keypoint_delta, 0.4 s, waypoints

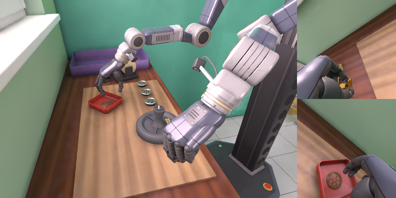R -161 402 703, 0 100 0, -97 0 -25, 55, tips 15 11 124, 24 82 125, 6 82 125, -10 41 62, -22 39 55. L 67 332 287, 0 100 0, 92 0 40, 0, tips 15 -37 124, 16 -58 125, 7 -45 63, -10 -43 56, -22 -42 51. Base. Camera 477, 0 54 84, 100 1 0

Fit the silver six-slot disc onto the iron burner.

R645515578493499511510499489t500500500i500500500m500499500r500499504l500500504 L501500500495499499503499502t501485495i502514495m500500500r500500500l501501501 B500500500
